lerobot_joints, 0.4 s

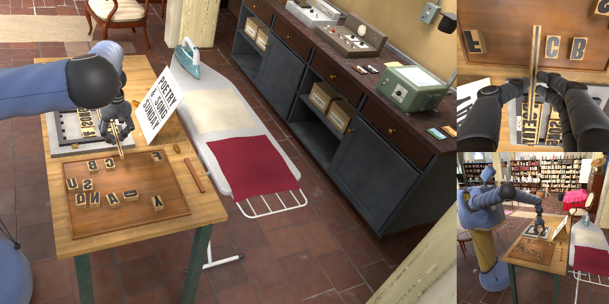R joints 111 23 -114 111 -68 11 -5, 695 -33 954, 1 2 -100, -100 -2 -1, 8, tips 0 -16 176, 15 15 178, -15 15 178. Torso joints 678. Base. Camera 506 -1172 1917, 40 65 -64, 91 -38 18
{"j1.pos": 110.9, "j2.pos": 23.3, "j3.pos": -114.2, "j4.pos": 111.4, "j5.pos": -67.7, "j6.pos": 11.1, "j7.pos": -4.6, "grip.pos": 5, "thumb_x.pos": 0.0, "thumb_y.pos": -15.8, "thumb_z.pos": 176.5, "index_x.pos": 15.2, "index_y.pos": 14.8, "index_z.pos": 177.9, "middle_x.pos": -15.2, "middle_y.pos": 14.6, "middle_z.pos": 177.7, "t1.pos": 677.8, "forward.pos": 0.0, "left.pos": 0.0, "turn_left.pos": 0.0}

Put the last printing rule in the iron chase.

{"j1.pos": 109.8, "j2.pos": 15.5, "j3.pos": -109.9, "j4.pos": 116.7, "j5.pos": -67.3, "j6.pos": 9.6, "j7.pos": 9.1, "grip.pos": 0, "thumb_x.pos": 0.0, "thumb_y.pos": -5.6, "thumb_z.pos": 172.6, "index_x.pos": 15.2, "index_y.pos": 7.7, "index_z.pos": 174.9, "middle_x.pos": -15.2, "middle_y.pos": 7.6, "middle_z.pos": 175.0, "t1.pos": 678.1, "forward.pos": 0.0, "left.pos": 0.0, "turn_left.pos": 0.0}
